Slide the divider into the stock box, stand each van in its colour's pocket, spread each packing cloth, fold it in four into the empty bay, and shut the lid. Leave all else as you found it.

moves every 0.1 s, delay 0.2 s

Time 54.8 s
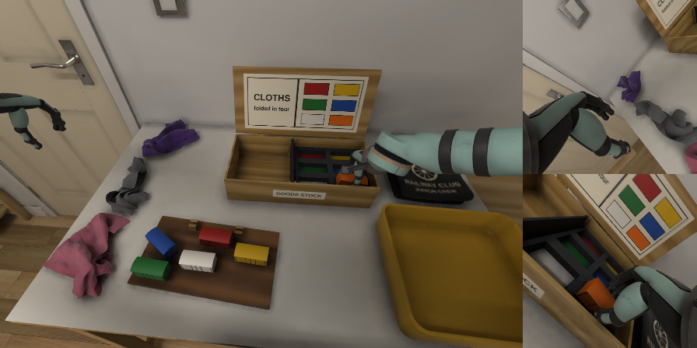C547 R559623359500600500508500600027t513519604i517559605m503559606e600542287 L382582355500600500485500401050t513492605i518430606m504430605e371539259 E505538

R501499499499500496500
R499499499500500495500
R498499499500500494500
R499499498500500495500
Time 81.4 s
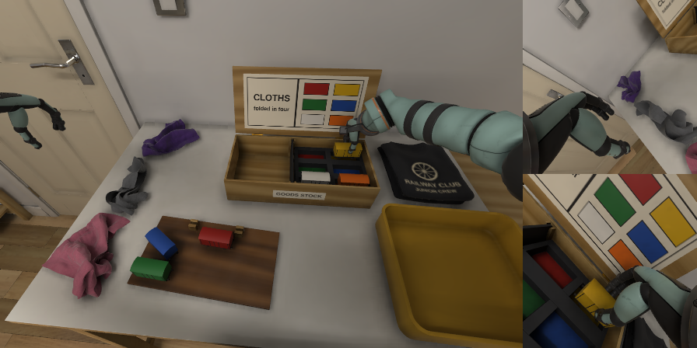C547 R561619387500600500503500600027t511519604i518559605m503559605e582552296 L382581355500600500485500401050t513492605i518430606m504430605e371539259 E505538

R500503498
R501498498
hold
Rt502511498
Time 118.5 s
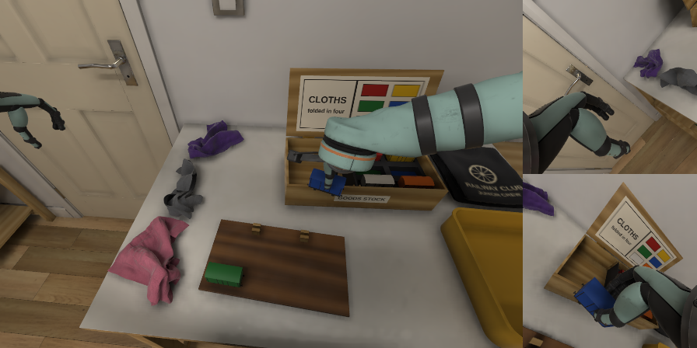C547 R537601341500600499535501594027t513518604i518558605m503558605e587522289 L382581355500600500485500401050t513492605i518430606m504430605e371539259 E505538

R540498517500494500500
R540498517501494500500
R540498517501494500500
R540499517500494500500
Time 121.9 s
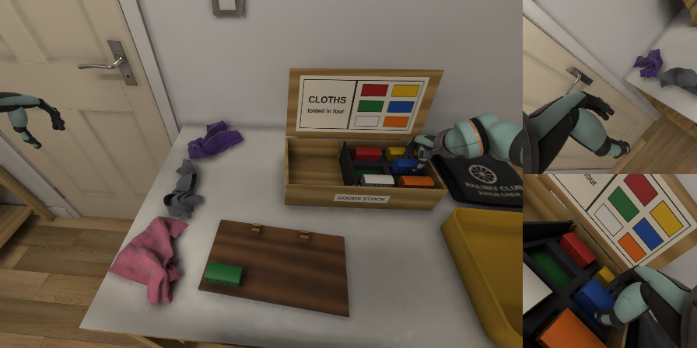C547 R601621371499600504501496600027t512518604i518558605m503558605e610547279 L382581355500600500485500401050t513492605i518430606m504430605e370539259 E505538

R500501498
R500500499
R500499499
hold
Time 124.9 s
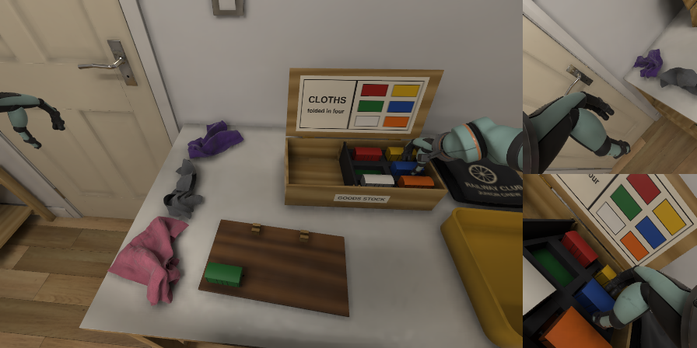C547 R600622370499600504501496600039t512513604i518565605m503565606e610547279 L382581355500600500485500401050t513492605i518430606m504430605e370539259 E505538

R500480498
R500483498
R500487499
hold
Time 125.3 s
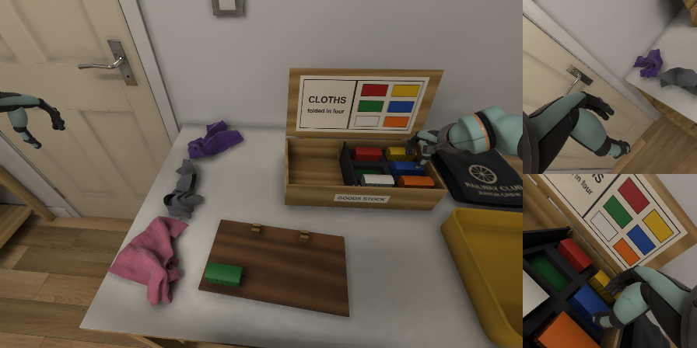C547 R600614370499600505501495600039t512513604i518565605m503565606e612543277 L382581355500600500485500401050t513492605i518430606m504430605e370539259 E505538

hold
hold
R500498498
R499497497t500498500i500502500m500502500
R495495494
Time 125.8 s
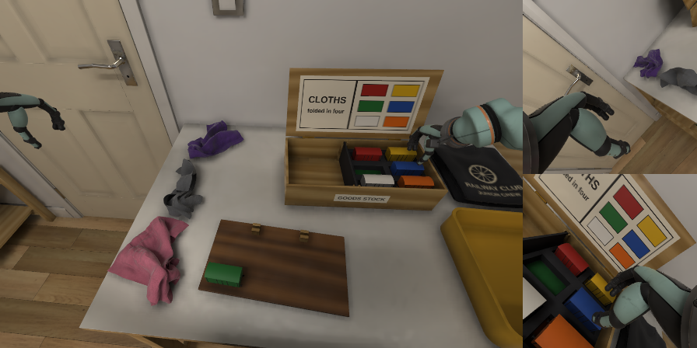C547 R600612371499600505501496600039t512513604i518565605m503565606e612543277 L382581355500600500485500401050t513492605i518430606m504430605e370539259 E505538

R489491490
R480487485
R472486480
R467490477
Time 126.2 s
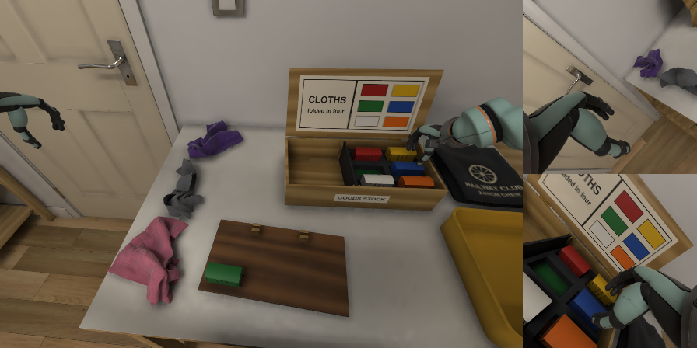C547 R598610368499600505501495600042t512512605i518567605m503567606e612540276 L382581355500600500485500401050t513492605i518430606m504430605e370539259 E505538

R464495476499501500500
R462498477
R462499478499501500500
R462500477499502500500
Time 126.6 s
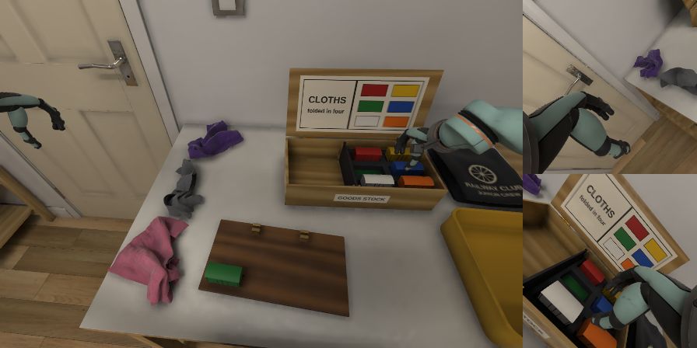C547 R581606358500600505502495600043t512511605i518567605m503567606e614533273 L382581355500600500485500401050t513492605i518430606m504430605e370539259 E505538

R462500477
R462499477
R462499477499501501500
R462499477e484496514
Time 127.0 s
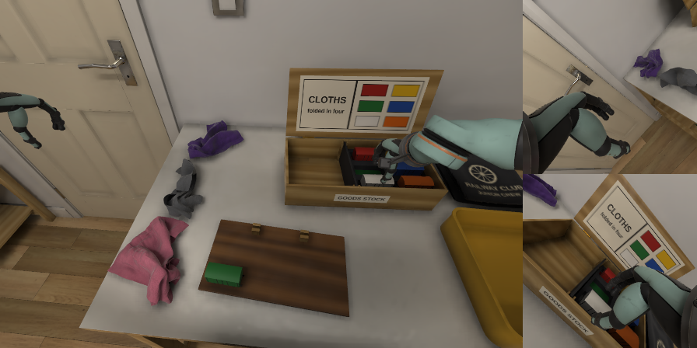C547 R566607350500600504504496600043t512511605i518567605m503567606e612532275 L382581355500600499485499401050t513492605i518430606m504430605e370539259 E505538

R463499477499501500500
R463500477499502500500
R462500477
R462499477499501500500
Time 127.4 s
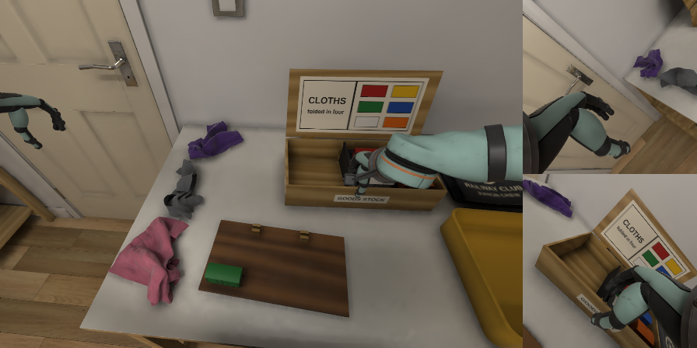C547 R547607339500600503506497600043t512511605i518567605m503567606e603530282 L382582355500600500485500401050t513492605i518430606m504430605e371539259 E505538

R463499477499501500500
R463499477
R463499477500501500500
R462499477499502500500
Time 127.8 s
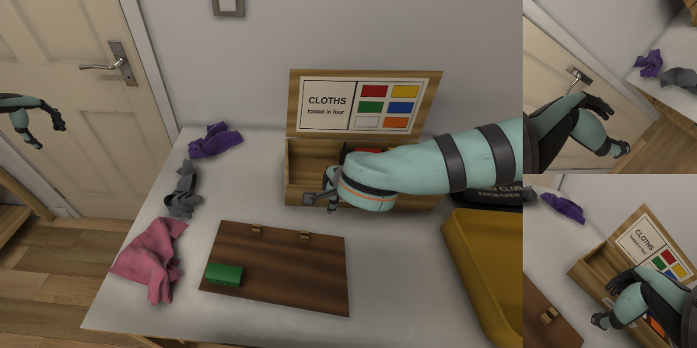C547 R530608329500600503508497600043t512511605i518567605m503567606e591529290 L382582355500600499485499401050t513492605i518430606m504430605e371539259 E505538

R462499478
R463500477
R463499477500501500500
R463499477
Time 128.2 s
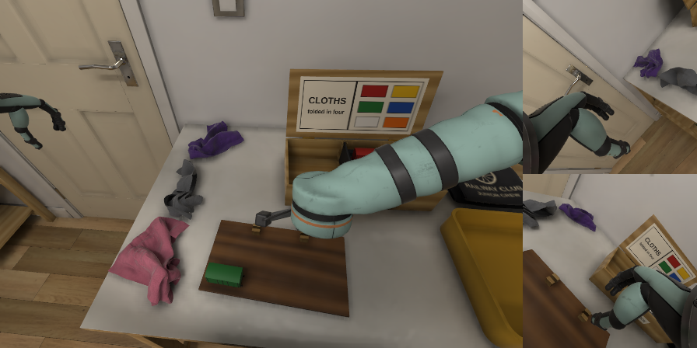C547 R513608319500600502510498599043t512511605i518567605m503567606e574529296 L382582355500600499485500401050t513492605i518430606m504430605e371539259 E505538

R463499477499501501500
R463499478499502501500
R463500478
R465504478499501500500
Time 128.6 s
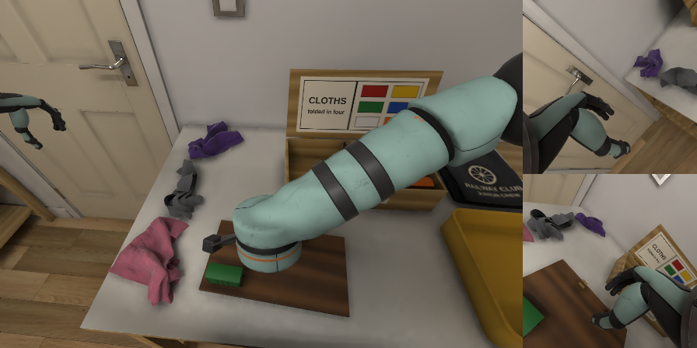C547 R498608310500600501512499599043t512511605i518567605m503567606e560529298 L382582355500600499485500401050t513492605i518430606m504430605e371539259 E505538

R468510480
R477518486
R486524491e480523499
R494526495e489524501
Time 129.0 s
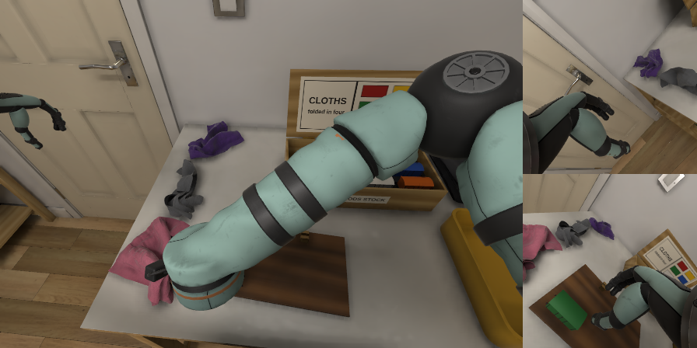C547 R481612300501600500514500599043t512511605i518567605m503567606e539534296 L383582355500600500485500401050t513492605i518430606m504430605e371539259 E505538

R499524498e494521501
R502521499
R501517499
R501513499e493506498
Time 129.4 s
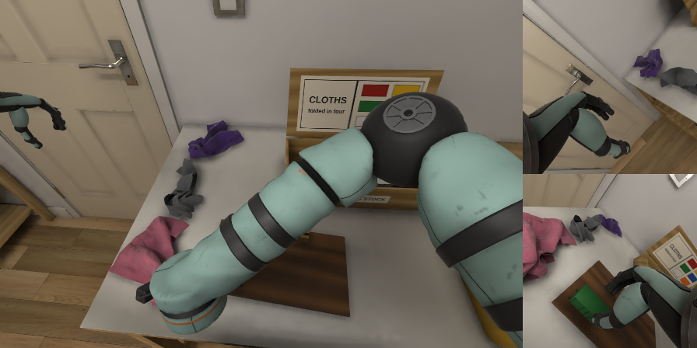C547 R478623299500600500514500599043t512511605i518567605m503567606e535542296 L383581355500600499485500401050t513492605i518430606m504430605e371539259 E505538

R501510499e494501498
R501506499
R501503499500501500500
hold
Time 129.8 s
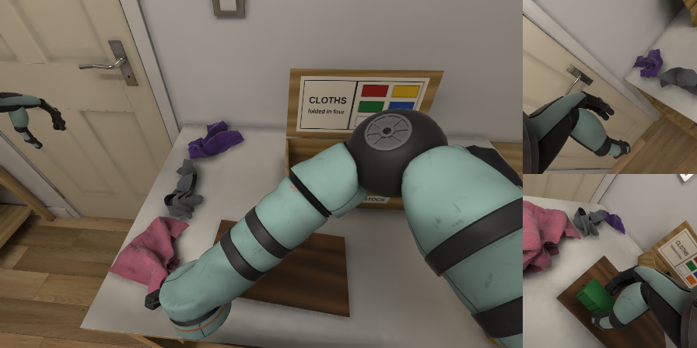C547 R478630299500600500514500599043t512511605i518567605m503567606e533544296 L383582355500600500485500401050t513492605i518430606m504430605e371539259 E505538

hold
hold
Rt500506500i500495500m500494500
hold
Ri500495500m500494500
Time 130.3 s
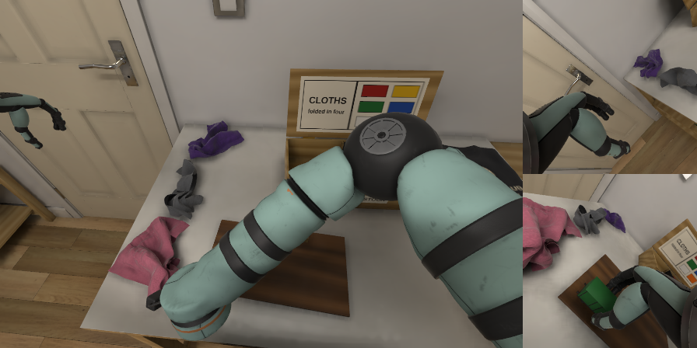C547 R478630299500600500515500599041t512512605i518566605m503566606e532545296 L383582355500600500485500401050t513492605i518430606m504430605e371539259 E505538

R501499499t500505500i500495500m500494500
Rt500504500i500495500m500494500
Rt500504500i500495500m500494499
Rt500502500i500499500m500498499
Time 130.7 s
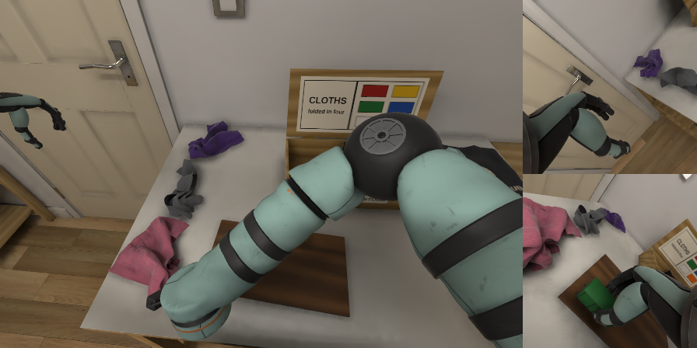C547 R478631299500600500515500599029t512517605i518560605m503559606e532545296 L383582355500600500485500401050t513492605i518430606m504430605e371539259 E505538

Rt501507498i500497499
Rt501512497i500495498m500497498
Rt501512497
Ri499493499m500495499
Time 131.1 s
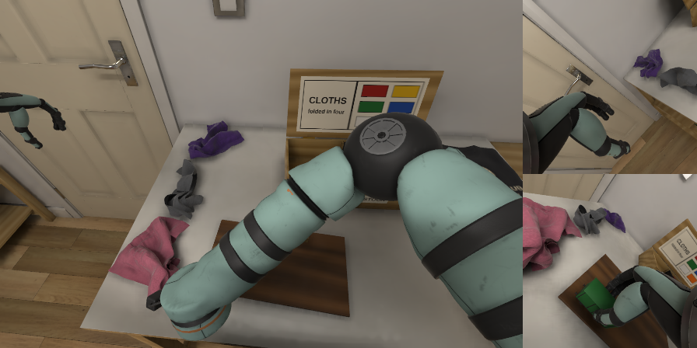C547 R478631299500600500515500599028t513518605i518559605m503559606e532545296 L383582355500600500485500401050t513492605i518430606m504430605e371539259 E505538

hold
hold
hold
hold
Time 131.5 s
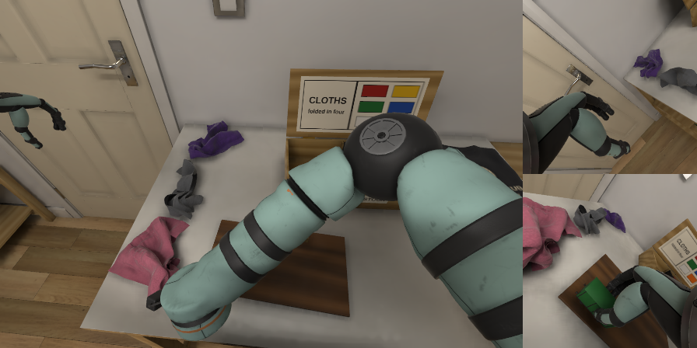C547 R478631299500600500515500599027t513519604i517559605m503559606e532545296 L383582355500600500485500401050t513492605i518430606m504430605e371539259 E505538

hold
hold
R502499499
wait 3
R501494499
R501488499
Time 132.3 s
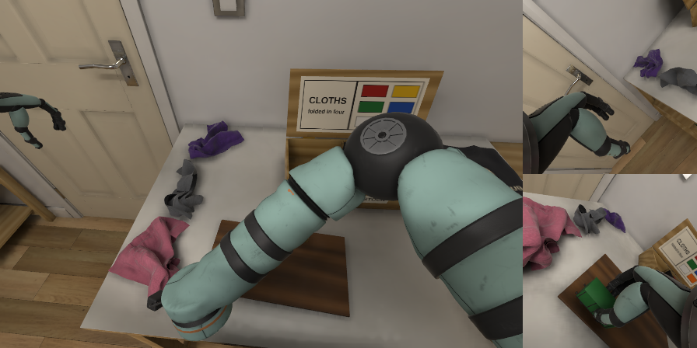C547 R478631299500600500515500599027t513519604i517559605m503558606e532545296 L383582355500600500485500401050t513492605i518430606m504430605e371539259 E505538

R501480499
R501473499
R501466499t499511498i500493498
R502461501
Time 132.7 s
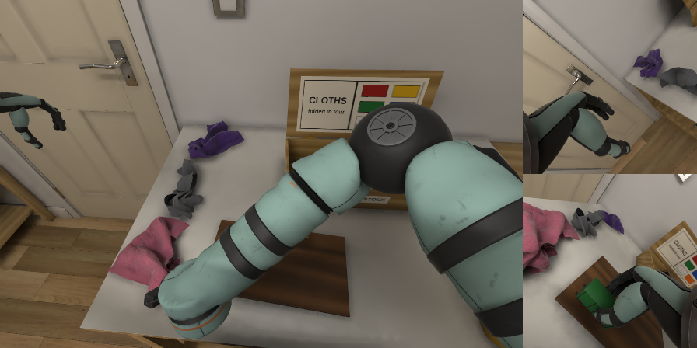C547 R478626299500600500515500599027t513519604i517559606m503558606e533541296 L383582355500600500485500401050t513492605i518430606m504430605e371539259 E505538

R508461505
R516464510500499500500
R524472516e534485503
R531482521500499500500e538490503
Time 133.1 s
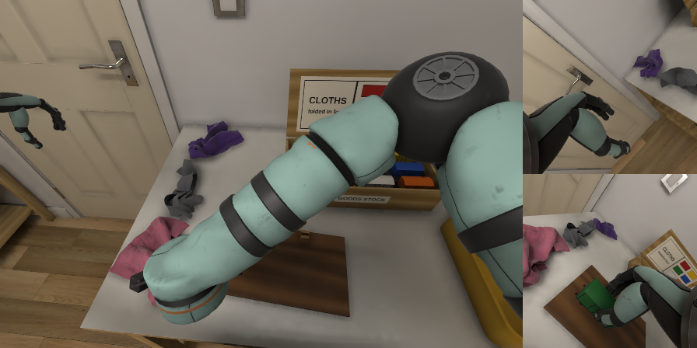C547 R481608301500600500514500599027t511518604i517558605m503558606e541526295 L383582355500600500485500401050t513492605i518430606m504430605e371539259 E505538

R534491524500498500500e539494502
R535496525e539499501
R535498525500499499500e539503500
R535498525e536500497
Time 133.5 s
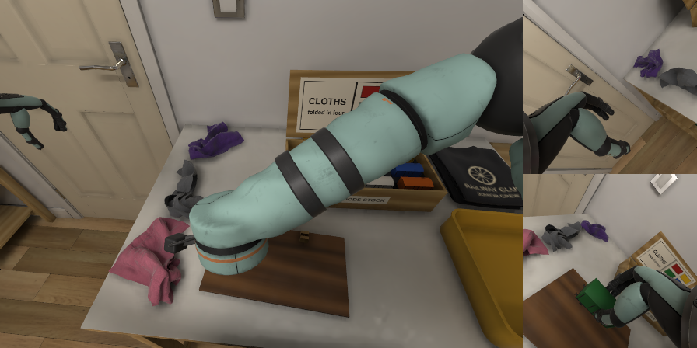C547 R494602311500600500512500599027t511518604i517558605m503558606e559523296 L383582355500600499485499401050t513492605i518430606m504430605e371539259 E505538

R535499524501499500500t502512498i500494499e535503496
R535498524501498500500e536505494
R535499525e533505493
R535498525500499500500e530502491
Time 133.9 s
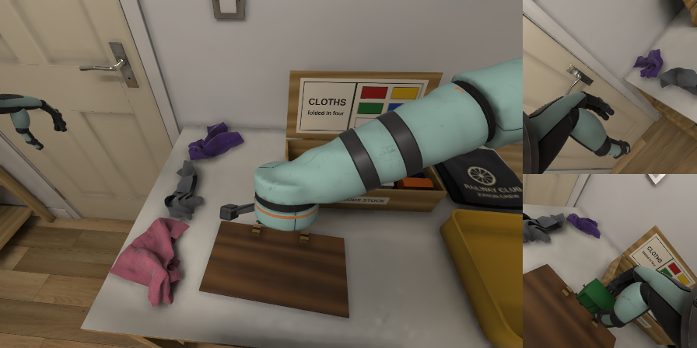C547 R507602321500600500511500599027t511518604i518558605m503558606e572524295 L382582355500600500485500401050t513492605i518430606m504430605e371539259 E505538

R535499524500499500500
R535498524501499500500
R535498525501499500500
R535499525500498500500
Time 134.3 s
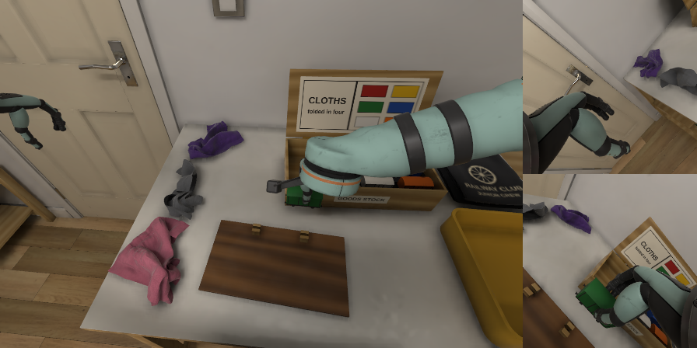C547 R522602332500600500508500600027t512519604i518559605m503558606e586525291 L382582355500600500485500401050t513492605i518430606m504430605e371539259 E505538

R535498524
R535498524501499500500
R535498525501499500500
R535498525500499500500
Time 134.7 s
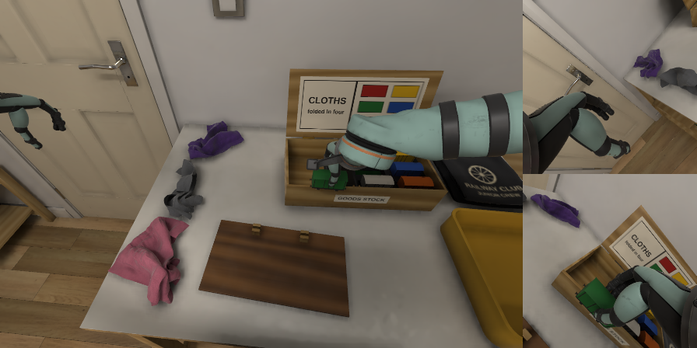C547 R538602344500600500506500600027t512519604i518559605m503558606e596527286 L382582355500600500485500401050t513492605i518430606m504430605e371539259 E505538

R535498524500498500500
R535499524
R535499525501499500500
R535498525501499500500
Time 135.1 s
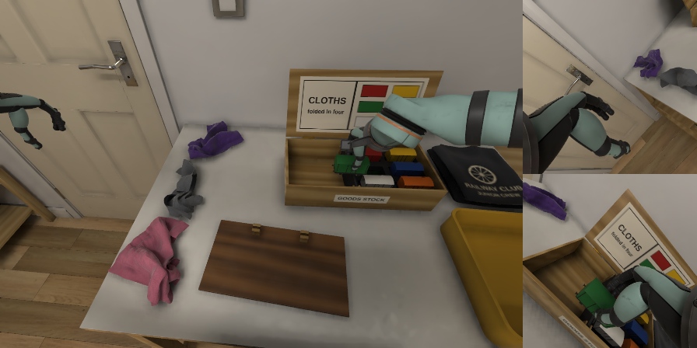C547 R553602356500600500504500600027t512519604i518559605m503558606e602530283 L382582355500600500485500401050t513492605i518430606m504430605e371539259 E505538

R533502523501499500500
R530506520501499500500
R523513515
R515520510
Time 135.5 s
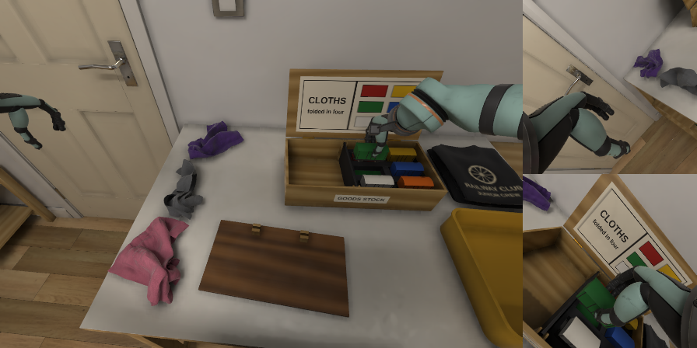C547 R568602367500600500502500600027t512519604i518559605m503558606e604534283 L382582355500600500485500401050t513492605i518430606m504430605e370539259 E505538

R507522504
R502520500
R500516498
R500512498
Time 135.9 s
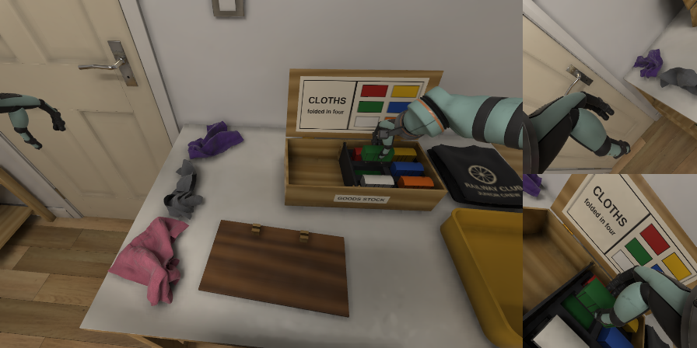C547 R575612373500600500501500600027t512519604i518559605m503558606e603542285 L382582355500600500485500401050t513492605i518430606m504430605e370539259 E505538

R501507499
R501504498
R500501498500499500500
hold
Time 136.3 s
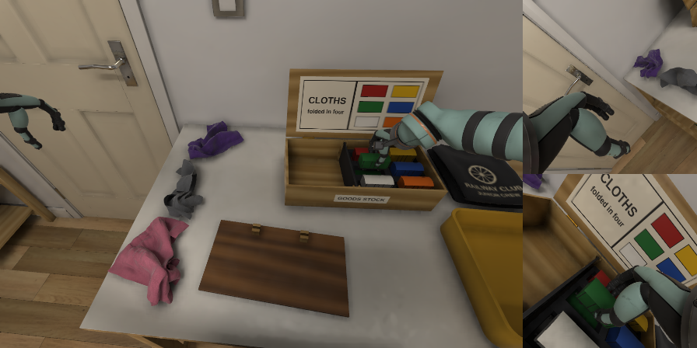C547 R575617373500600500501500600027t512519604i518559605m503558606e602545285 L382582355500600500485500401050t513492605i518430606m504430605e370539259 E505538

hold
hold
hold
R501500498501500500500
R501501498502501500500
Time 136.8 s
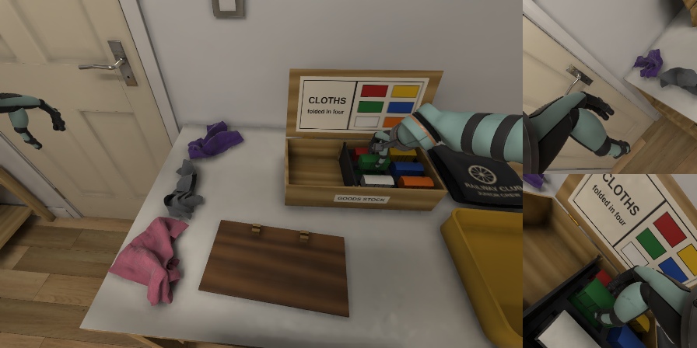C547 R575618372500600500500500600027t512519604i518559605m503558606e602545286 L382582355500600500485500401050t513492605i518430606m504430605e370539259 E505538

R501502497503501500500
R500503496504500500500
R500504497503500500500
R501504497502500500500
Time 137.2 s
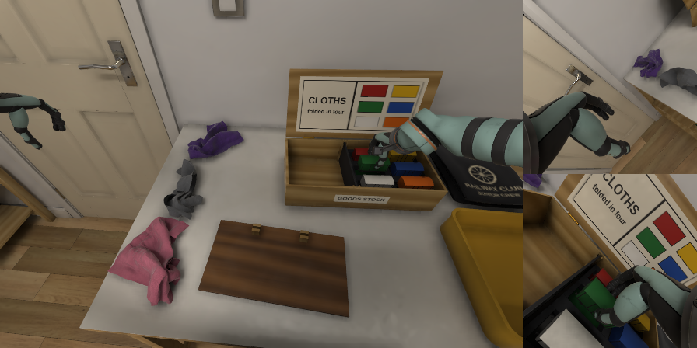C547 R575619372501600504501496600027t512519604i518559605m503558606e603545285 L382582355500600500485500401050t513492605i518430606m504430605e370539259 E505538

R501504497502500500500
R500504498502500500500
R500503499
R501503498501500500500
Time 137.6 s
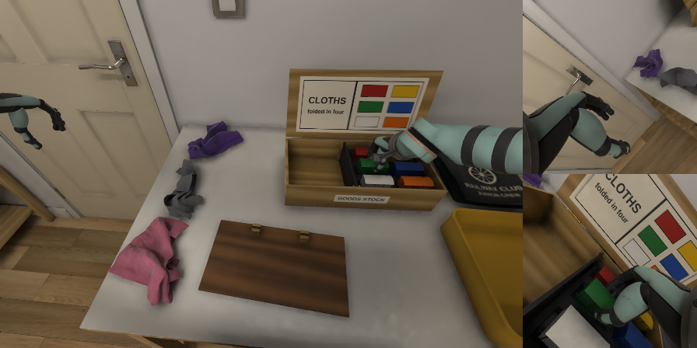C547 R576621372501600507501493600027t512519604i518559605m503558606e604547284 L382582355500600500485500401050t513492605i518430606m504430605e370539259 E505538

R501502498
R501501498501500500500
hold
R500499499
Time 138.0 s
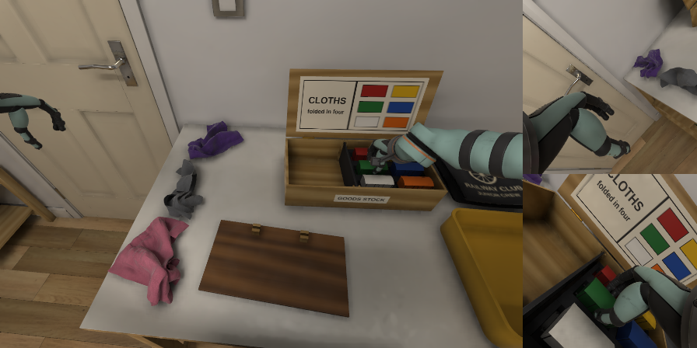C547 R575623372501600508501492600027t512519604i518559605m503558606e604548284 L382582355500600500485500401050t513492605i518430606m504430605e370539259 E505538

hold
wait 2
Rt500505499i500496499m500497499
Rt500501500i500499500m500499500
Rt500499500i500501500m500501500
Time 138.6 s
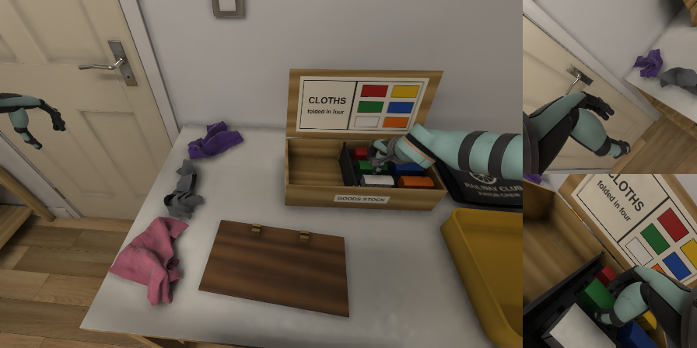C547 R575623372501600509501491600027t512519604i518559605m503558606e604549284 L382582355500600500485500401050t513492605i518430606m504430605e370539259 E505538

Rt500499500i500502500m500502500
Rt500498500i500503500m500503500
Rt500497500i500503500m500503500
Rt500495500i500505500m500506500
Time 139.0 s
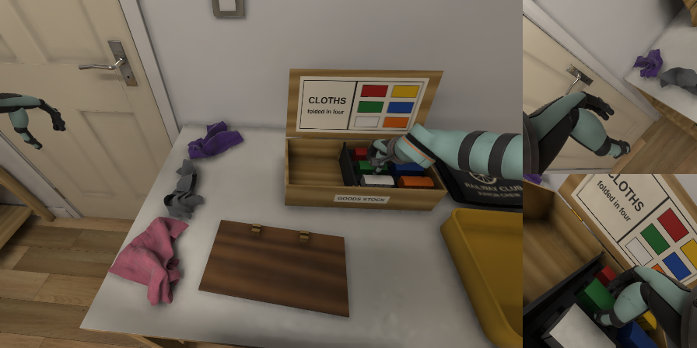C547 R575623372501600509501491600031t512517605i518560605m503560606e604549284 L382582355500600500485500401050t513492605i518430606m504430605e371539259 E505538

Rt501497500m500505499
Ri500502500
Rm501501500
Rm501500500
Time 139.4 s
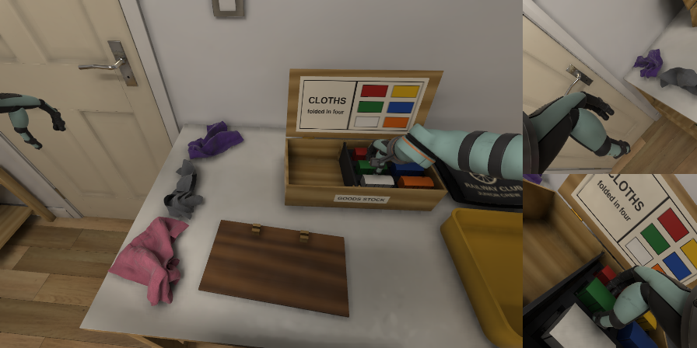C547 R575623372501600509501491600039t512513605i518565605m503565606e604549284 L382582355500600500485500401050t513492605i518430606m504430605e370539259 E505538

R501498498
hold
R500497499
R500497499
hold
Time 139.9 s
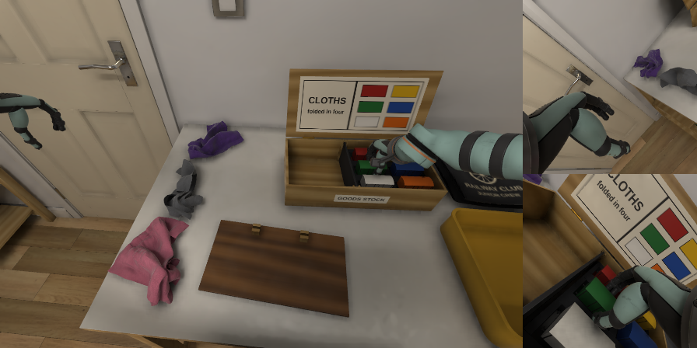C547 R575623372501600509501491600040t513513605i518565605m504566605e604549284 L382582355500600500485500401050t513492605i518430606m504430605e370539259 E505538

hold
R501492498
R501485498
R500481498
R500480499
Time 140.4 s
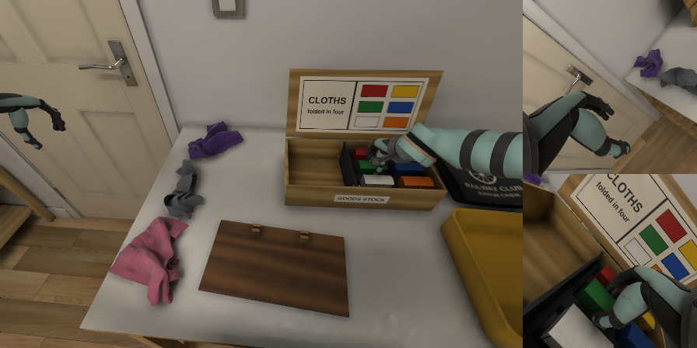C547 R576622372501600509501491600040t513513605i518565605m504566605e605548284 L382582355500600500485500401050t513492605i518430606m504430605e370539259 E505538

R501484499
R500488499
hold
R501497499
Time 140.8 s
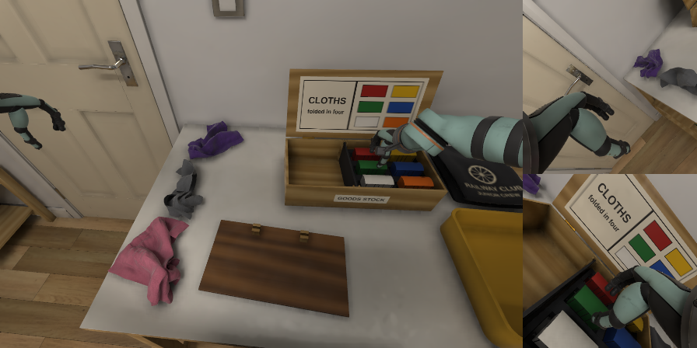C547 R576614372501600509501491600040t513513605i518565605m504566605e606543283 L382582355500600500485500401050t513492605i518430606m504430605e371539259 E505538

hold
hold
R498495494t500503500i500497500m500497500
R496490490499500500500i500498500m500499500
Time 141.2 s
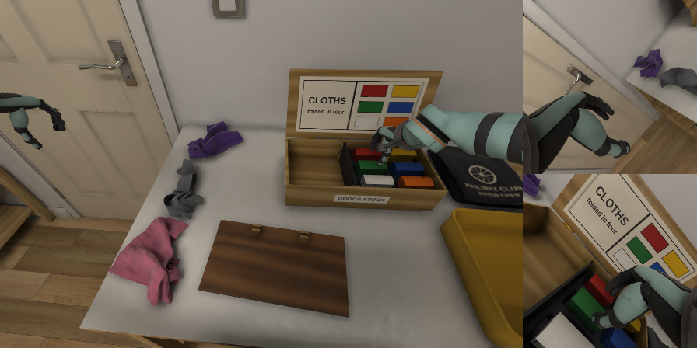C547 R575613372501600509501491600040t513513605i518565605m504566605e606542283 L382582355500600500485500401050t513492605i518430606m504430605e370539259 E505538

R493484485498499500500t500507499i500495499m500498499
R490480480498499501500t500501500i500499500m500499500
R489476478498499501500t500504500i500497500m500498500
R489475477497499500500t500499500i500500501
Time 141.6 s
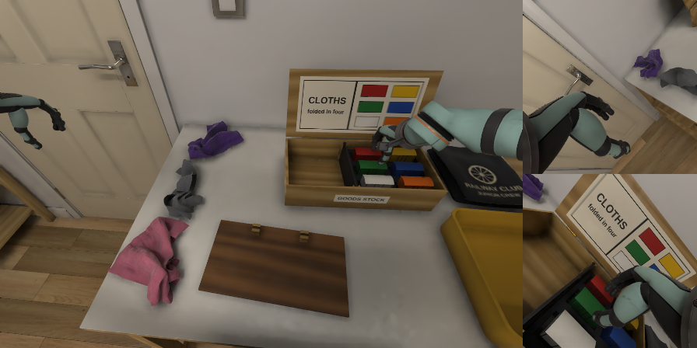C547 R573608367501600507500493600033t513517604i518562605m504564605e608537279 L382582355500600500485500401050t513492605i518430606m504430605e370539259 E505538

R489476476497499500500t500502500i500498500
R489476477497499500500t500499500i500501500m500499500
R490478479497499500500
R491481482497499501500i500501500
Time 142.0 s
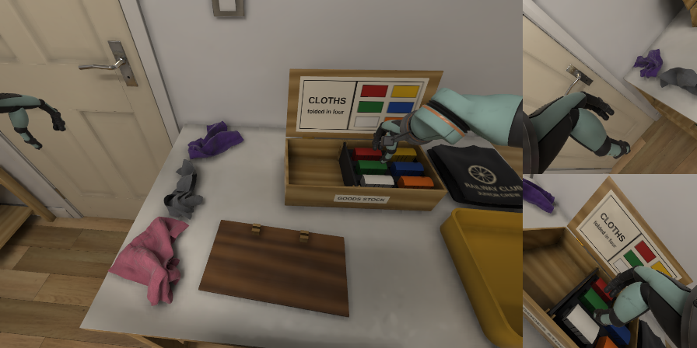C547 R568598357500600504499496600031t513518604i518561606m504562605e611529275 L382582355500600500485500401050t513492605i518430606m504430605e371539259 E505538

R494486487
R497491492
R499496496499500500500
R500498498
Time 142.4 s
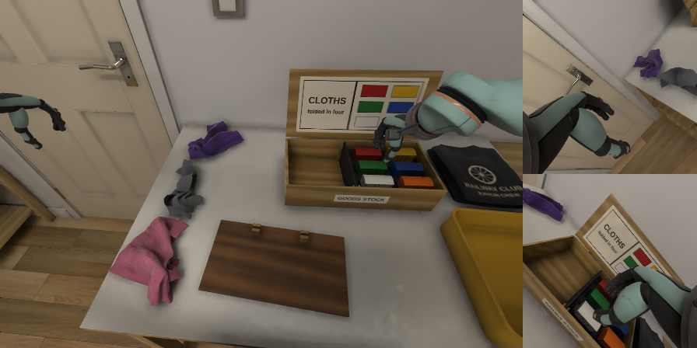C547 R564591350500600501498499600032t513517604i518562605m504562605e612526272 L382582355500600500485500401050t513492605i518430606m504430605e371539259 E505538

hold
hold
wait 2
L502498499 B499501500
L503498500 B499502500
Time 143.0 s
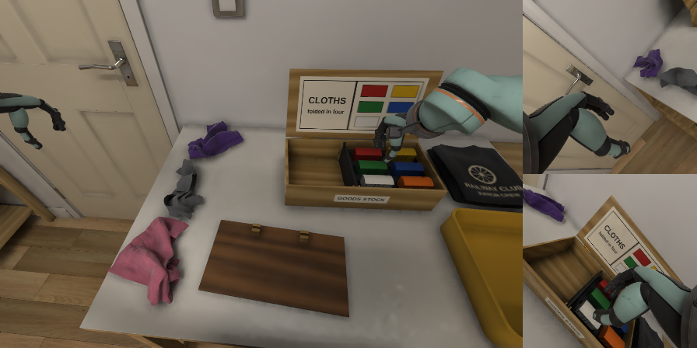C547 R564591350500600500498500600032t513517604i518562605m504562605e612525272 L382582355500600500485500401050t513492605i518430606m504430605e370539259 E505538

L504498500 B499503500
L504499500 B499504500
L505499500 B498505500
L506498501 B497505500
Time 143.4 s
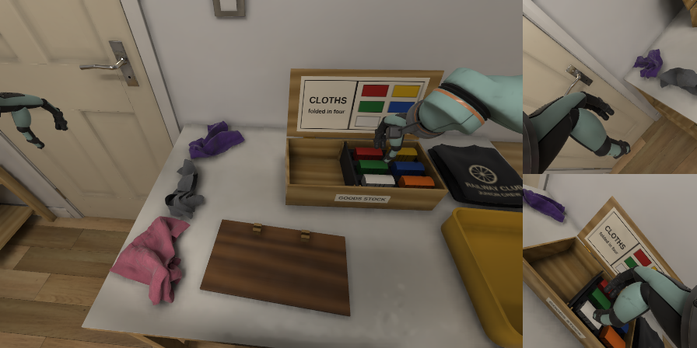C547 R564591350500600500498500600032t513517604i518562605m504562605e612525272 L383582355500600499485499401050t513492605i518430606m504430605e371539260 E505538

L506498501 B497506500
L507497500 B497507500
L508498501 B497507500
L509499502 B496508500
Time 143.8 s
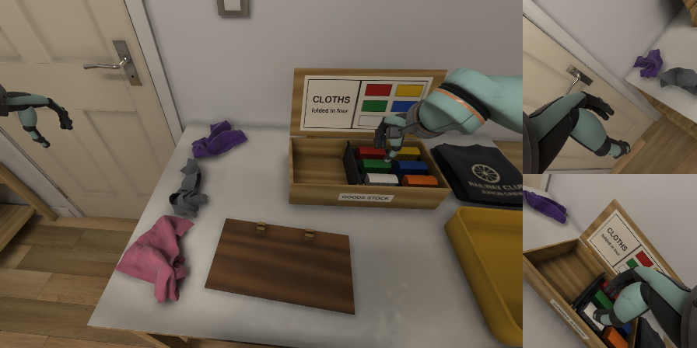C547 R564591350500600500498500600032t513517604i518562605m504562605e612525272 L386582356500600500485500401050t513492605i518430606m504430605e371540261 E505538

L510499502 B496509500
L510498502 B496509500
L511498502 B496510500
L512498503 B495511500
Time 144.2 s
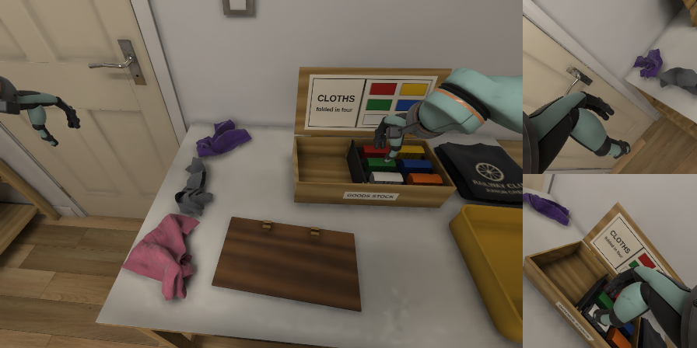C547 R564591350500600500498500600032t513517604i518562605m504562605e612525272 L390582357500600499485499401050t513492605i518430606m504430605e372540262 E505538

L512499503 B495511500
L512498503 B495511500
L513498503 B494512500
L514499503 B494513500
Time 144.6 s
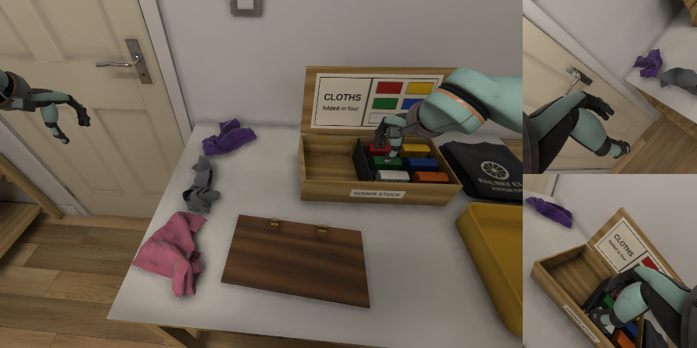C547 R564591350500600500498500600032t513517604i518562605m504562605e613525272 L395582359500600499485499401050t513492605i518430606m504430605e373541265 E505538

L514498503 B494513500
L514498504 B494513500
L515499504 B494514500
L515498504 B494515500
